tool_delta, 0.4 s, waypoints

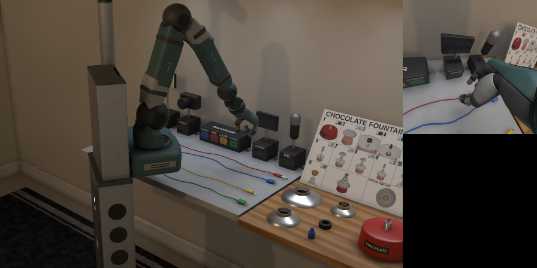R 182 802 2029, -15 94 30, 99 13 8, 19, tips 15 23 124, 15 71 126, 6 43 75. Base. Camera 946, 0 37 93, 100 -1 0

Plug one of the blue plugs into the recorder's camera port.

R593400576507512474501t500499501i500500500m500500500 B500500500
